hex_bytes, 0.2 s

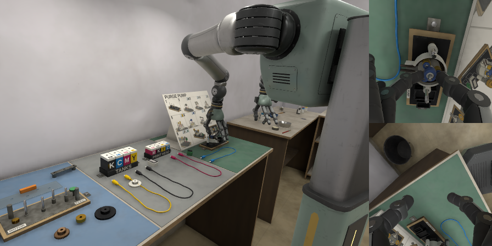R 453 280 1227, -1 100 1, 35 1 -94, 50, tips 0 -35 145, 23 103 129, 0 33 147, -23 101 131. L 176 359 1140, -4 100 2, -81 -4 59, 16, tips 0 17 145, 23 -86 142, 0 -17 147, -23 -78 145. Base. Camera 427, 2 26 97, 100 -7 0

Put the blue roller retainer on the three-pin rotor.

8008008008008008009A48008008008008008008008008008008008007FF8017EF800800800DD180081A80D80081380A8007D980D800800800800800800
